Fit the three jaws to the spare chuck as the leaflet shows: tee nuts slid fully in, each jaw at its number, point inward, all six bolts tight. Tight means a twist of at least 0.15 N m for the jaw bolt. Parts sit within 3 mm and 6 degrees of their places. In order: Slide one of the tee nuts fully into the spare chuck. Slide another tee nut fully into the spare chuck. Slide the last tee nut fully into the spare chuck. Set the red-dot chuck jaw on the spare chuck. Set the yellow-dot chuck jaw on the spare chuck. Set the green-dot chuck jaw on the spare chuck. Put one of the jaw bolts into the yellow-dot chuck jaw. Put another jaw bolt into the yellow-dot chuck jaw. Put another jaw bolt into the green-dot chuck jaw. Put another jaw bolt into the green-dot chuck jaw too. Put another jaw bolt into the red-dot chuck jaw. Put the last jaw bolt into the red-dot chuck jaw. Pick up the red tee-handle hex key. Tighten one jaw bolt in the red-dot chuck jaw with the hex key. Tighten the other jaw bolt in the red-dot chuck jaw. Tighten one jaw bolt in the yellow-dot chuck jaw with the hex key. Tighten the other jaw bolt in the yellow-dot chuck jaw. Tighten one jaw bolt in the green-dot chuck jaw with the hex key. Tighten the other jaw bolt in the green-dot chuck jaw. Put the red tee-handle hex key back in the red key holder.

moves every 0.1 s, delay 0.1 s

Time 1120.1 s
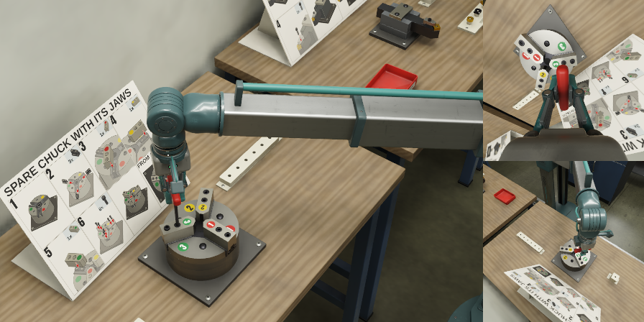C546 R462794509500600500400500497013e487739510

R500501500500577500500
R500501500500577500500
R500501500500577500500
R500501500500572500500
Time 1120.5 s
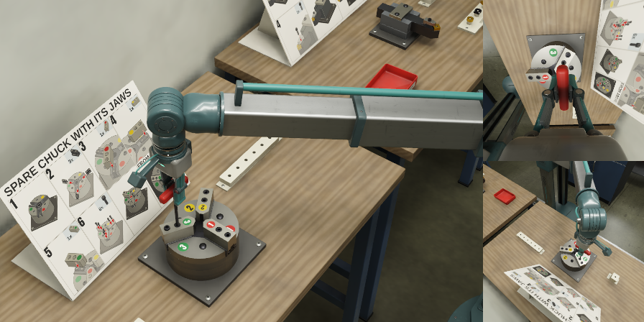C546 R462794509500600500436500577013e487739510

R500501500500552500500
hold
hold
hold
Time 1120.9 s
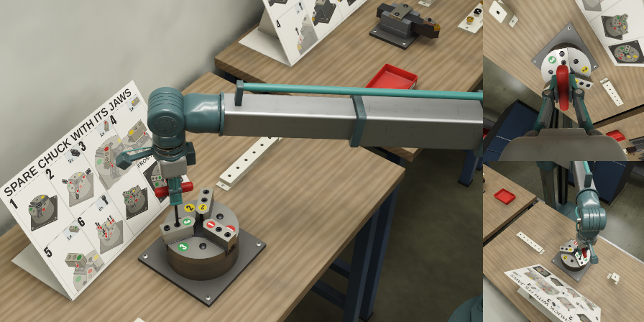C546 R462794509500600500476500597013e487740510

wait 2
R500497500
R500493500500496499500
R500492500500475499500
R500494500500451500500
